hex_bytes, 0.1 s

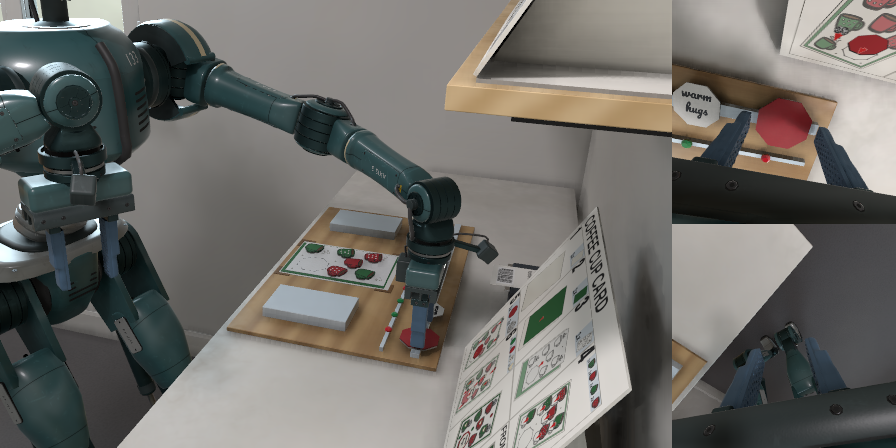R -281 368 695, -1 100 0, -78 -1 -63, 45. L 151 545 882, 0 100 0, -29 0 -96, 69. Base. Camera 588, 1 39 92, 100 -3 0

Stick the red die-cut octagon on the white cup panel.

80080080080080080097280C7F68558008008005FA800800800
